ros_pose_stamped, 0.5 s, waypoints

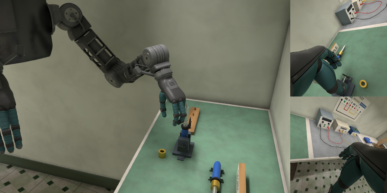R 605 -84 287, 0 0 -100, 100 0 0, 96, tips 15 -12 123, 21 106 124, 4 106 125, -13 107 122. L 572 405 159, 1 1 -100, -100 -6 -1, 51, tips 15 -14 124, 24 -80 125, 6 -80 125, -10 -41 66. Base. Camera 1217 -104 633, -76 48 -43, 53 85 0
right_pose: {position: {x: 0.6050, y: -0.0842, z: 0.2866}, orientation: {x: -0.707, y: -0.707, z: 0.000, w: 0.000}}
right_gripper: {position: 0.0960}
right_thumb: {thumb_x: 0.0149, thumb_y: -0.0120, thumb_z: 0.1231}
right_index: {index_x: 0.0211, index_y: 0.1056, index_z: 0.1242}
right_middle: {middle_x: 0.0039, middle_y: 0.1063, middle_z: 0.1253}
right_ring: {ring_x: -0.0125, ring_y: 0.1067, ring_z: 0.1216}
left_pose: {position: {x: 0.5722, y: 0.4055, z: 0.1586}, orientation: {x: -0.727, y: 0.687, z: -0.001, w: 0.008}}
left_gripper: {position: 0.0514}
left_thumb: {thumb_x: 0.0147, thumb_y: -0.0137, thumb_z: 0.1245}
left_index: {index_x: 0.0240, index_y: -0.0798, index_z: 0.1252}
left_middle: {middle_x: 0.0064, middle_y: -0.0803, middle_z: 0.1250}
left_ring: {ring_x: -0.0100, ring_y: -0.0406, ring_z: 0.0656}
base: {forward: 0.0000, left: 0.0000, turn_left: 0.000}

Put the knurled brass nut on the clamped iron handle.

right_pose: {position: {x: 0.6051, y: -0.0844, z: 0.2865}, orientation: {x: -0.707, y: -0.707, z: 0.000, w: 0.000}}
left_pose: {position: {x: 0.5695, y: 0.3788, z: 0.0560}, orientation: {x: -0.632, y: 0.775, z: 0.002, w: -0.002}}
left_thumb: {thumb_x: 0.0148, thumb_y: -0.0139, thumb_z: 0.1245}
left_index: {index_x: 0.0240, index_y: -0.0794, index_z: 0.1252}
left_middle: {middle_x: 0.0064, middle_y: -0.0807, middle_z: 0.1249}
left_ring: {ring_x: -0.0100, ring_y: -0.0406, ring_z: 0.0649}
base: {forward: 0.0001, left: 0.0000, turn_left: 0.000}
